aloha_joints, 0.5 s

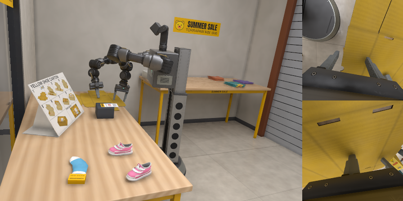R joints 85 15 -100 73 -64 25 45, 546 -49 18, -25 42 -87, -95 -30 12, 0. L joints 100 -14 -115 115 -69 -9 141, 371 -19 13, 18 4 -98, 95 24 19, 80. Torso joints 653. Base. Camera 420 1877 550, -16 -95 -27, -99 14 9
[1.743, -0.244, -2.011, 2.001, -1.209, -0.162, 2.455, 0.73, 1.488, 0.264, -1.739, 1.266, -1.115, 0.429, 0.781, 0.00, 0.653, 0.000, 0.000, 0.000]

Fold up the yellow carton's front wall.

[1.741, -0.206, -2.020, 1.954, -1.195, -0.150, 2.371, 0.73, 1.465, 0.263, -1.745, 1.262, -1.104, 0.414, 0.776, 0.00, 0.653, 0.000, 0.000, 0.000]
